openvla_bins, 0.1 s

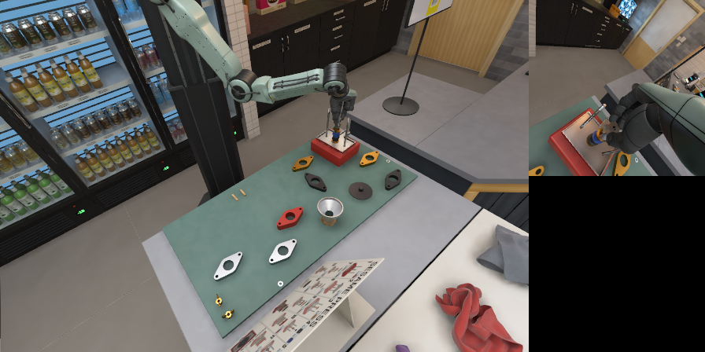R 307 -243 1083, 12 70 71, 56 -64 53, 17, tips 19 35 149, 31 72 150, 8 69 150, -14 51 68. Base. Camera 1685, -10 -69 -72

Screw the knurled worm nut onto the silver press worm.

128 128 128 129 134 134 5 128 128 128 128 128 128 128 128 128 128 128 128 128 128 128
